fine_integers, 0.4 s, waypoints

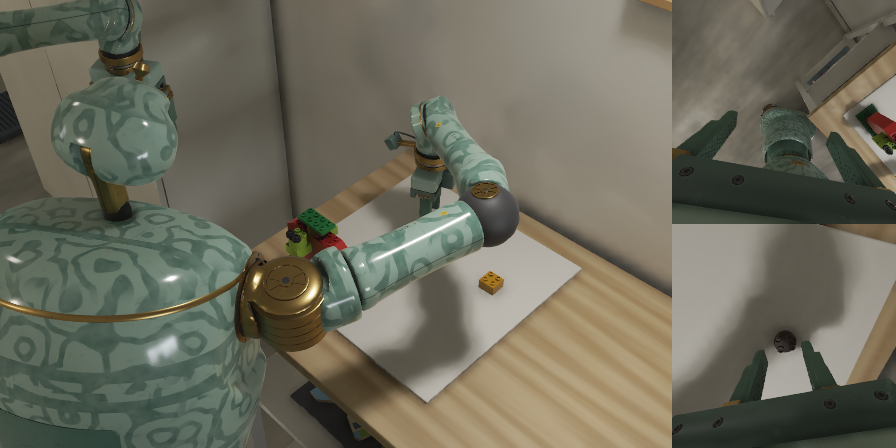R 601 -360 812, 0 0 -100, 99 -15 0, 43. L 467 134 1037, 0 0 -100, 0 -100 0, 110. Base. Camera -535 -511 1822, 71 21 -67, 25 -97 -4
60089,-35972,81156,23764,20533,19,4259,46736,13414,103659,31415,19,-15,11000,0,0,0

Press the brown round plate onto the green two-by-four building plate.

60303,-35941,78603,23758,20532,26,4259,46739,13421,103645,31414,19,-7,11000,1,-6,-3
